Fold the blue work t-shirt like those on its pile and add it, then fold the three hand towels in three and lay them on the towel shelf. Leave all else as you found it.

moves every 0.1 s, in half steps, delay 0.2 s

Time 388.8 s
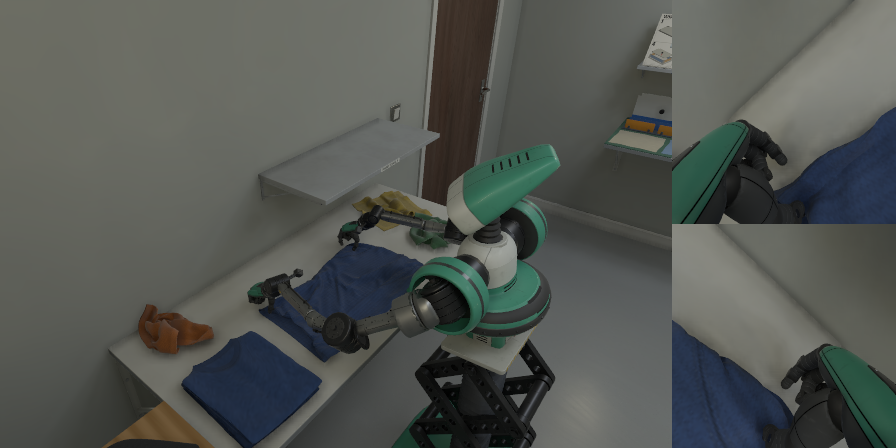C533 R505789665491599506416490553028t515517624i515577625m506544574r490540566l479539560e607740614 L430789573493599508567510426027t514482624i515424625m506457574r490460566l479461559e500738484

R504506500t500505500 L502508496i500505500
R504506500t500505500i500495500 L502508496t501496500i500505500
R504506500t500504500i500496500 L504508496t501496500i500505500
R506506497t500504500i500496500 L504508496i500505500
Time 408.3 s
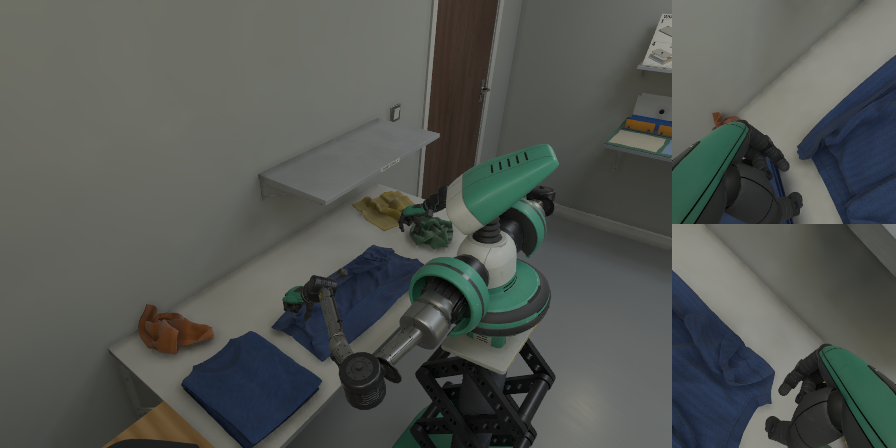C533 R565757641488599507414486548015t515526625i515567625m506544574r490540566l479539559e677712618 L468757526494600506572509431015t515474624i515432625m506457574r490460566l479461559e512714424

B488473525
B486468529
B485465532
B484461535
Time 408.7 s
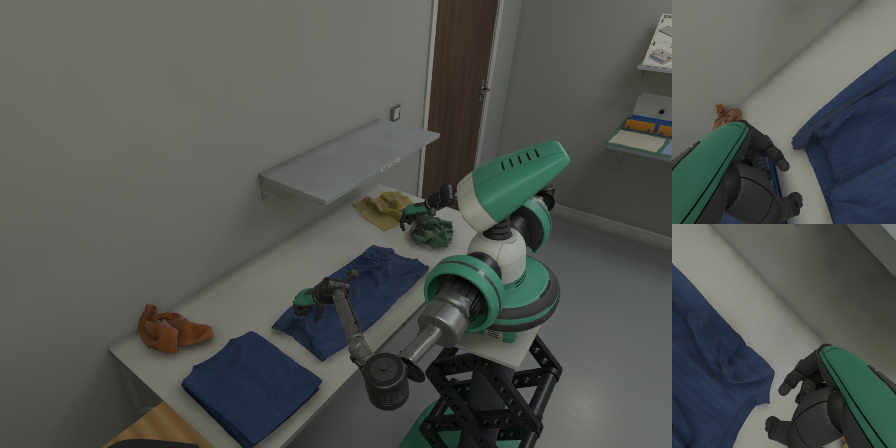C533 R566757643488599506410486542015t515526625i515567625m506544574r490540566l479539559e680712629 L478757522493600506576509436015t515474624i515432625m506457574r490460566l479461559e531714423

B483459539
B481455541
B480453543
B480451545
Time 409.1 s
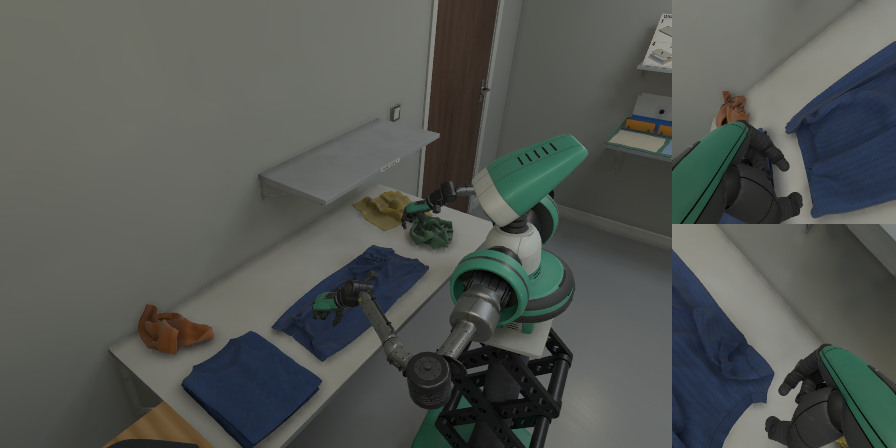C533 R568757647487599505407486534015t515526625i515567625m506544574r490540566l479539559e682712641 L491757518493600505582509443015t515474624i515432625m506457574r490460566l479461559e550714424

B480450547
B479448547
B478448548
B479448548
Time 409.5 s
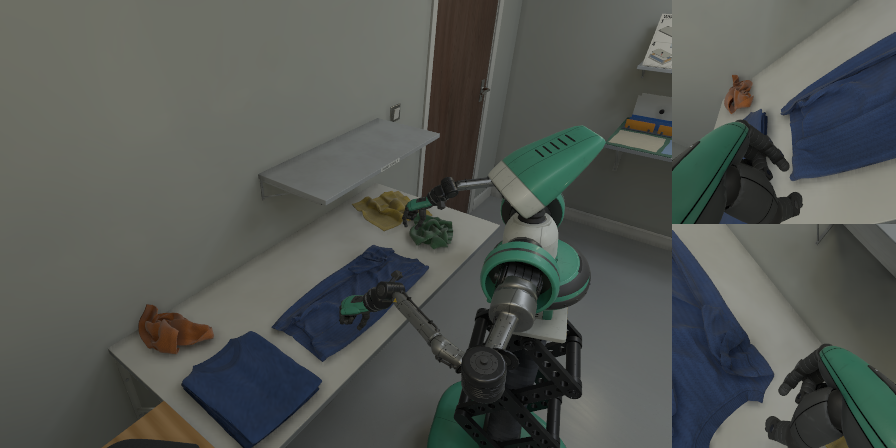C533 R570757651486599503403486522015t515526625i515567625m506544574r490540566l479539559e684712661 L510757513492600504588509454015t515474624i515432625m506457574r490460566l479461559e581714428

B479448548
B479449547
B479450546
B480452544
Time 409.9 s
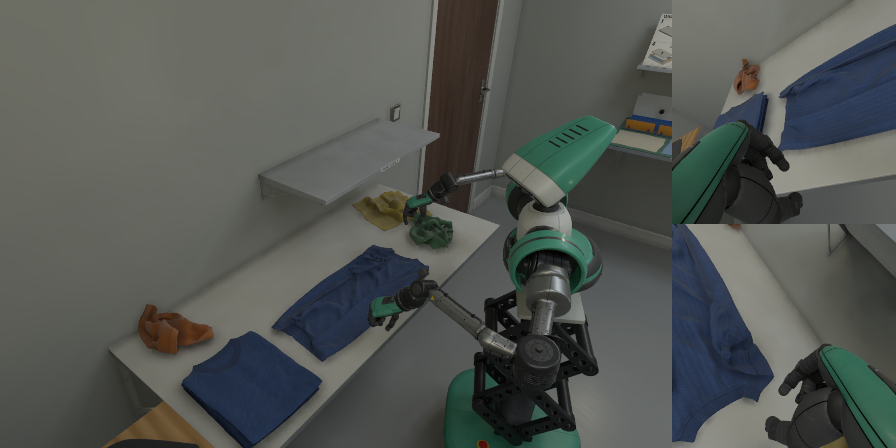C533 R571757656486599501401486508015t515526625i515567625m506544574r490540566l479539559e682712682 L531757512492600503594509467015t515474624i515432625m506457574r490460566l479461559e613714437

B481454542
B482456540
B483459537
B484463534
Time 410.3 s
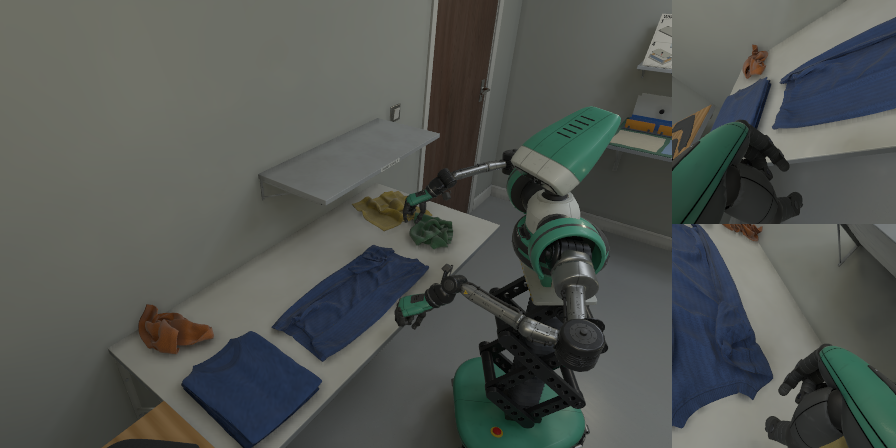C533 R572757661486599499401486495015t515526625i515567625m506544574r490540566l479539559e679712701 L550757513491600502597509479015t515474624i515432625m506457574r490460566l479461559e641714449

B486467531
B487470528
B489474524
B491479520
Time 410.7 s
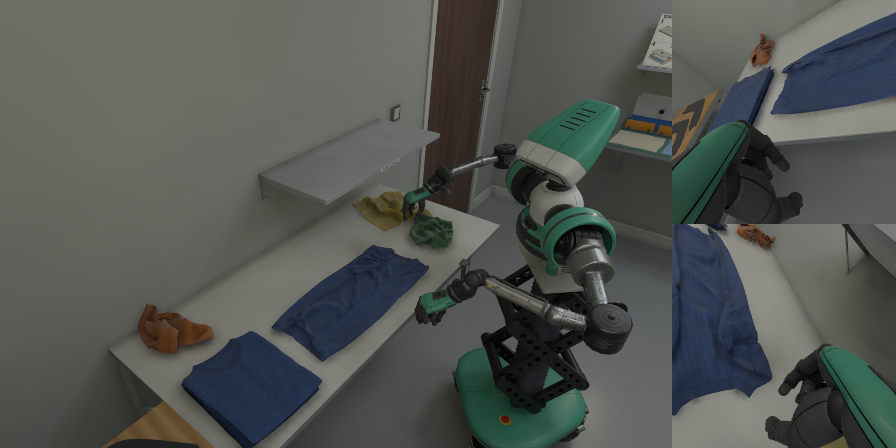C533 R571757666486599498402486485015t515526625i515567625m506544574r490540566l479539559e674712715 L565757516491600501599509489015t515474624i515432625m506457574r490460566l479461559e662714461

B493484515
B495488511
B497493506
hold
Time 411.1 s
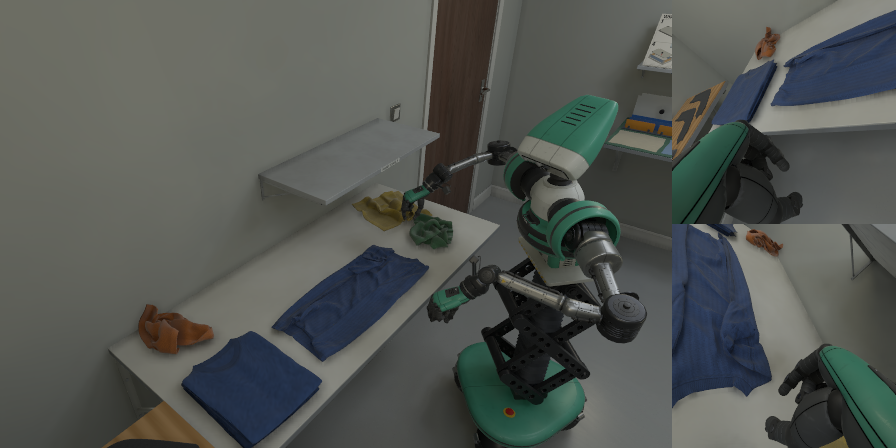C533 R571757668486599497403486479015t515526625i515567625m506544574r490540566l479539559e670712724 L574757518491600500600509495015t515474624i515432625m506457574r490460566l479461559e674714469

hold
hold
hold
hold
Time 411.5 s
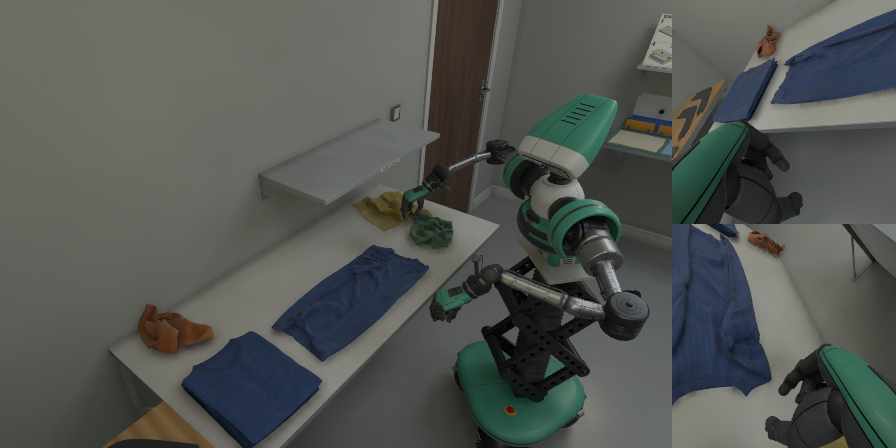C533 R571757668486599497403486478015t515526625i515567625m506544574r490540566l479539559e670712725 L575757518491600500600509497015t515474624i515432625m506457574r490460566l479461559e676714471

R496502500500502500500t500499500i500501500 L501502516t500502500i500498500
R490506501500504500500t500494500i500507500 L503506532500502500500t500507500i500493500
R484508505500506500500t500490500i500510500e490504499 L502508544500504498500t500509500i500491500
R482510500500506500500t500492500i500508500e489550491 L503508552500504498500
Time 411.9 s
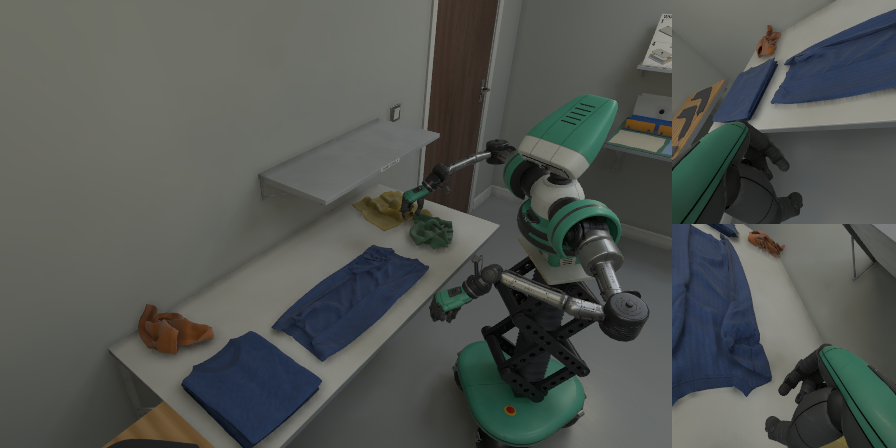C533 R571757668486599497403486479015t515526625i515568625m506544574r490540566l479539559e669711725 L576757519491600500600509497015t515474624i515432625m506457574r490460566l479461559e676715471

R479512494500506500500 L503510562500506498500t500504500
R477512494500508500500 L504510566
R476514496500508500500 L504512572500506498500
R476516496500508500500 L505514576500506498500
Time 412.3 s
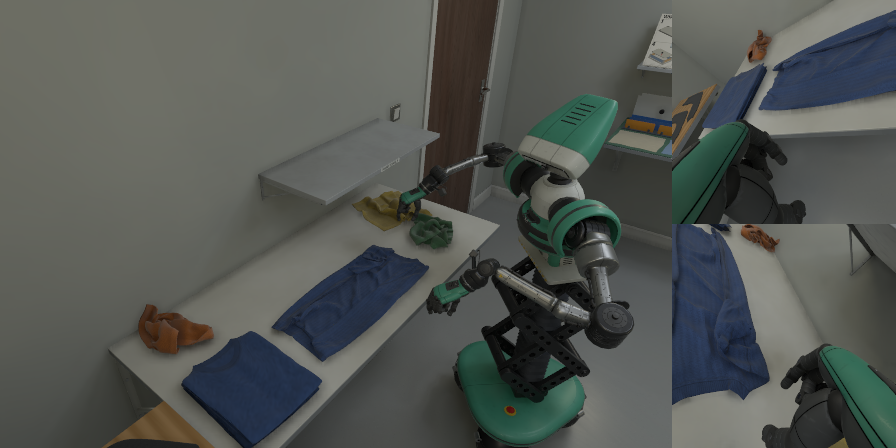C533 R567759668486599498402486483029t515517625i515577625m506544574r490540566l479539559e666716724 L576759529492600500600508494028t515483624i515423625m506457574r490460566l479461559e671726475

R474516498500510500500 L505514580500506498500
R472516498500510502500 L505514584500506500500
R470516497500510502500 L504516588500508498500
R470518497500510500500 L504516592500508498500
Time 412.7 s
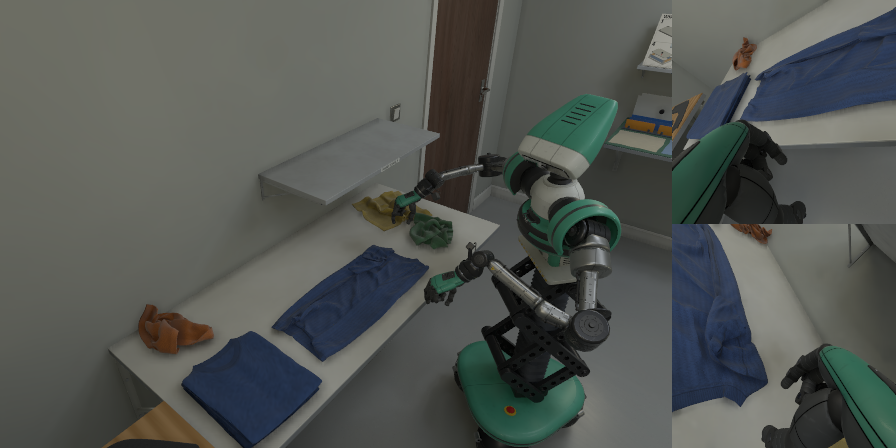C533 R561762667487599498402487489029t515517625i515577625m506544574r490540566l479539559e662727720 L577762545494600500599506490029t515483624i515423625m506457574r490460566l479461559e662737483

R470518497500512500500 L504516592500506498500
R470518497500512500500 L506516592500506498500
R470518497500510502500 L506516594500508498500
R470518497500510502500 L506516594500508498500
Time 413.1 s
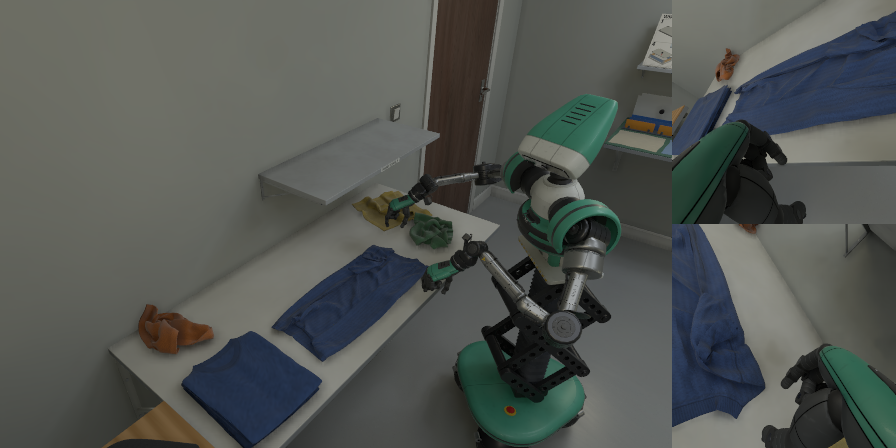C533 R555766667486599499401486496029t515517625i515577625m506544574r490540566l479539559e656734715 L578765564495600500599505485029t515483624i515423625m506457574r490460566l479461559e652746494

R470518497500512500500 L506516594500508498500
R470516497500512500500 L506518592500506498500e463516563
R470516497500510500500 L506516588500506500500
R472516497500510502500 L505514584500506500500
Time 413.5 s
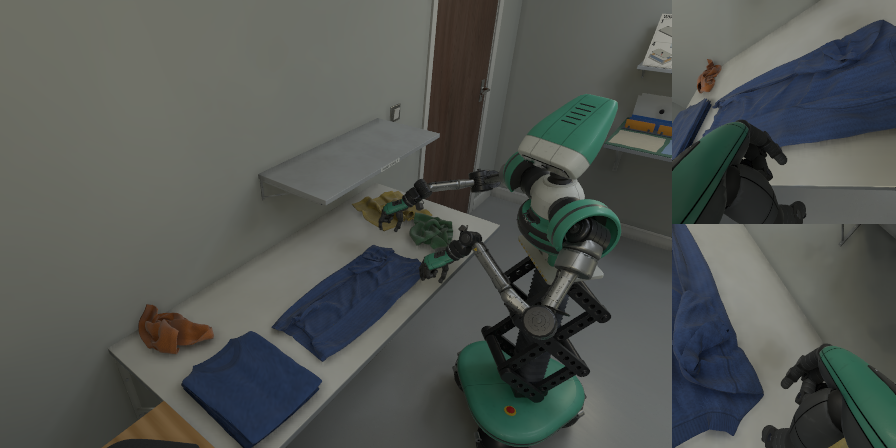C533 R548770666486599501401486505029t515517625i515577625m506544574r490540566l479539559e650741708 L580769586497600500598503479029t515483624i515423625m506457574r490460566l479461559e642753512

R474516496500510502500 L505514582502506498500
R474514496500508500500 L505514578502506498500
R476514498500508500500 L504512572500506498500
R478512498500508500500 L504512568500506498500
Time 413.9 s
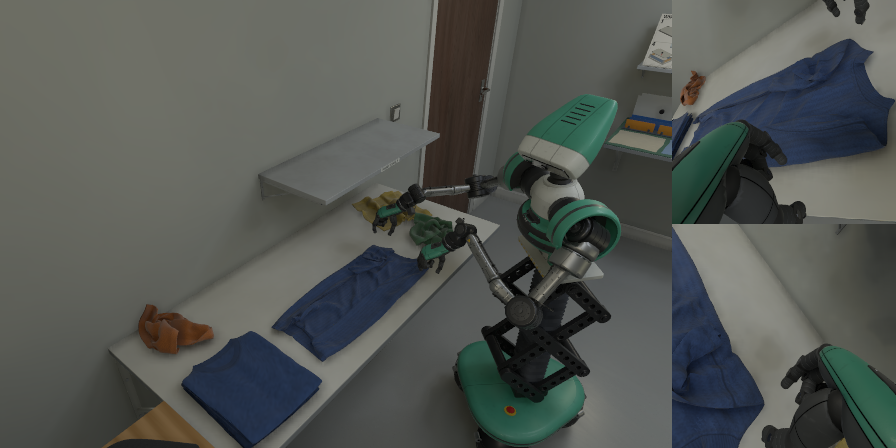C533 R542774665486599501402486512029t515517625i515577625m506544574r490540566l479539559e647744704 L580772601498600500597502475029t515483624i515423625m506457574r490460566l479461559e638755522

R480512498500508500500 L505512562
R482510498500506502500 L503510556500504500500
R486510497502506502500 L502508548500504500500
R488506499 L501504538502504500500
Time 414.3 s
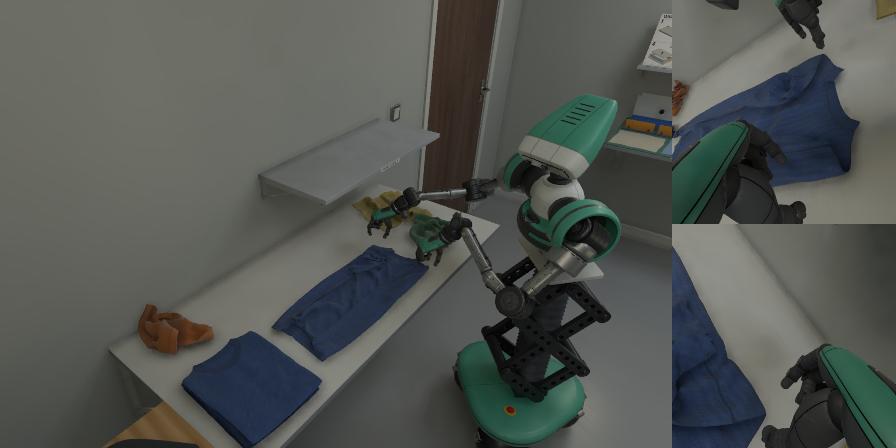C533 R537776665487599502402486517029t515517625i515577625m506544574r490540566l479539559e643746700 L581775616500600500596500472029t515483624i515423625m506457574r490460566l479461559e635755533

R492502499500502500500 L502502522e493496511
hold
hold
hold
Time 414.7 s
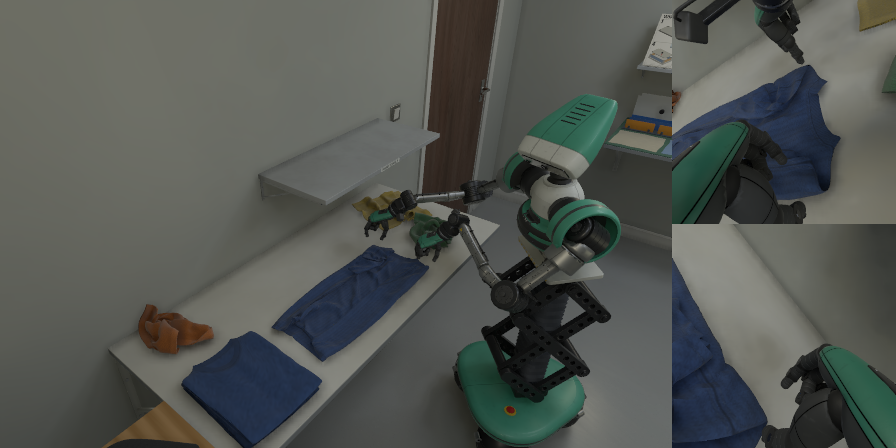C533 R534778665486599503403486520029t515517625i515577625m506544574r490540566l479539559e641746697 L582776624500600500595500469029t515483624i515423625m506457574r490460566l479461559e633755539

hold
hold
L502500500
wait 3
R498502498498508496500 L500502500500504502500
R496504496497514490500 L500504502500506504500
